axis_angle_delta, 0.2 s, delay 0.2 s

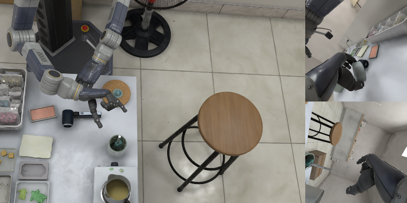R 606 -329 290, 94 -15 -31, 20 98 10, 59, tips 15 -4 124, 15 97 125, 6 43 74, -10 40 66, -22 39 60. L 399 -273 96, 20 -35 -91, -9 92 -37, 62, tips 15 -10 125, 21 -87 125, 4 -87 125, -12 -81 122, -28 -83 109. Camera 873 -707 1560, -15 38 -91, 72 68 16

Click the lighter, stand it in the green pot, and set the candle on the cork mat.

right position: 0.0 0.0 0.0; thumb: 0.0 0.0 0.0; index: 0.0 0.0 0.0; middle: 0.0 0.0 0.0; ring: 0.0 0.0 0.0; little: 0.0 0.0 0.0
left position: -1.8 -2.1 -0.3; rotation: 0.18 -0.86 -0.47 17.2; gripper: 4.7; thumb: 0.1 -2.3 -0.3; index: 0.1 1.4 0.0; middle: 0.0 0.9 -0.1; ring: 0.0 0.0 0.0; little: 0.0 0.0 0.0
